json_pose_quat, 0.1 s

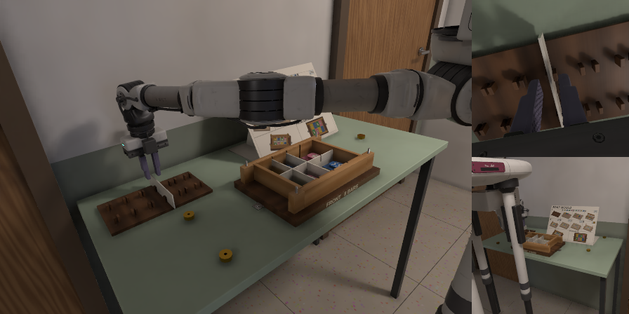R 801 406 68, 1 -1 -100, -2 -100 1, 20. Base. Camera 77 634 445, 73 -53 -44, -61 -79 -7
{"arm": {"position": [0.801, 0.406, 0.068], "rotation": [0.007, 1.000, -0.011, 0.003], "gripper": 0.020}, "base": [0.000, 0.000, 0.000]}

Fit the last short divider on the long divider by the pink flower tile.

{"arm": {"position": [0.801, 0.405, 0.053], "rotation": [0.003, 1.000, -0.011, 0.002]}}
